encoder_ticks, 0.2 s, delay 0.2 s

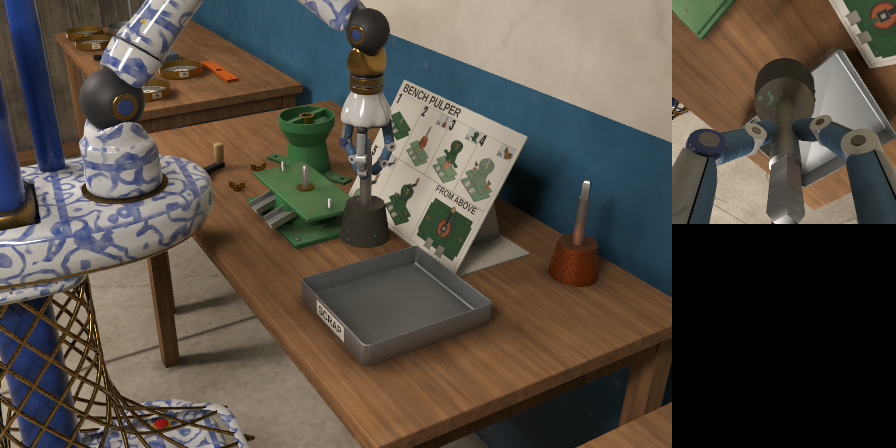R joints -16 38 -60 102 37 62 8, 466 -204 1006, -1 0 -100, 43 -90 -1, 15, tips 0 -15 146, 14 8 146, -13 8 146. Torso joints 572. Base. Camera -77 -1374 1564, 34 82 -46, 92 -39 -1
1863,2486,1371,3206,2471,2759,2143,15,0,-15,146,14,8,146,-13,8,146,572,0,0,2048

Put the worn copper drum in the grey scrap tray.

2074,2597,1436,3068,2524,2776,2035,18,0,11,130,-16,-11,121,17,-11,121,572,0,0,2048
